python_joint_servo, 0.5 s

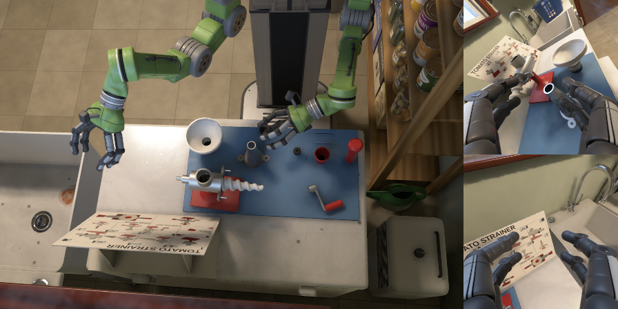R joints 30 -2 83 66 37 -112 127, 572 -483 408, 71 -41 -57, -50 -87 0, 64, tips 18 -40 147, 18 40 146, -18 40 146, -18 -40 146. L joints -10 -53 61 96 83 -76 7, 406 -61 177, 38 -87 -31, -78 -12 -62, 64, tips 18 39 146, 18 -40 146, -18 -41 146, -18 40 147. Torso joints 741. Base. Camera 916 -2 1424, -33 -12 -94, -7 99 -10
right.servo_j([0.526, -0.043, 1.454, 1.147, 0.638, -1.951, 2.208])
right.gripper.move(0.064)
right.move_thumb(0.018, -0.040, 0.147)
right.move_index(0.018, 0.040, 0.146)
right.move_middle(-0.018, 0.040, 0.146)
right.move_ring(-0.018, -0.040, 0.146)
left.servo_j([-0.174, -0.917, 1.071, 1.668, 1.443, -1.320, 0.126])
left.gripper.move(0.064)
left.move_thumb(0.018, 0.039, 0.146)
left.move_index(0.018, -0.040, 0.146)
left.move_middle(-0.018, -0.041, 0.146)
left.move_ring(-0.018, 0.040, 0.147)
torso.move(0.741)
base.move(0.000, 0.000, 0.000)

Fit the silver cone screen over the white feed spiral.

right.move_index(0.018, 0.040, 0.147)
right.move_middle(-0.018, 0.040, 0.147)
right.move_ring(-0.018, -0.040, 0.147)
left.servo_j([-0.212, -1.041, 0.974, 1.672, 1.529, -0.978, 0.285])
left.move_index(0.018, -0.041, 0.146)
